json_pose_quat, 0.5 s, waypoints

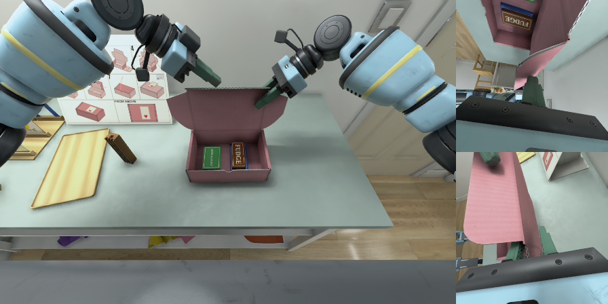R 607 -87 982, -8 70 -71, 100 1 -10, 30. L 579 31 1060, 14 -70 -71, 99 10 10, 0. Base. Head 0 53. Camera 194 0 1285, 60 0 -80, 0 -100 0
{"right": {"position": [0.607, -0.087, 0.982], "rotation": [0.301, -0.662, -0.645, -0.235], "gripper": 0.030}, "left": {"position": [0.579, 0.031, 1.060], "rotation": [0.312, 0.633, 0.672, -0.223], "gripper": 0.000}, "base": [0.000, 0.000, 0.000], "head": [-0.001, 0.925]}

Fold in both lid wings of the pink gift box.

{"right": {"position": [0.610, -0.143, 1.027], "rotation": [0.265, -0.674, -0.658, -0.205]}, "left": {"position": [0.596, 0.122, 1.065], "rotation": [0.197, 0.671, 0.689, -0.189], "gripper": 0.033}}
